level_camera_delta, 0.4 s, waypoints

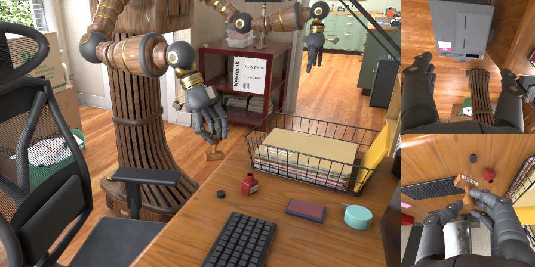R 38 369 782, 38 89 -25, 54 1 84, 20, tips 0 -17 144, 23 12 145, 0 20 147, -23 12 145. L 502 324 1440, 0 100 0, -45 0 -89, 126, tips 0 76 145, 23 -74 147, 0 -74 147, -23 -74 147. Camera 572, 0 42 91, 100 0 0

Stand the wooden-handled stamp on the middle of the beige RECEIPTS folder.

R640485583502467502485t500507498i500500500m500489497r500500500 L500500500
